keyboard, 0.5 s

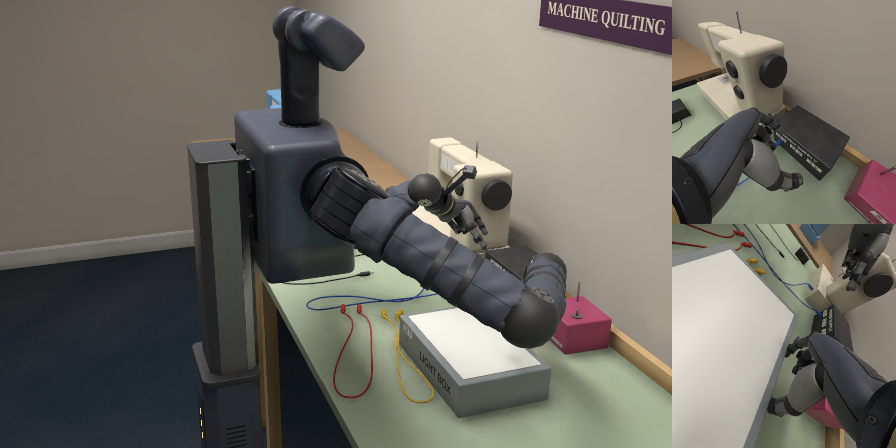R 378 824 1470, 12 99 5, -29 -1 96, 49, tips 16 3 124, 17 89 125, 6 44 74, -10 40 66, -21 39 60. L 344 704 1724, 60 79 -13, -21 0 -98, 48, tips 15 -4 124, 15 -89 125, 6 -43 74, -10 -40 66, -21 -39 60. Base. Camera 894, 0 36 93, 100 1 0

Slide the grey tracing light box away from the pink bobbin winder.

R> s1 x2 thumb -2 1 0 index -1 1 0 L> a3 r2 s1
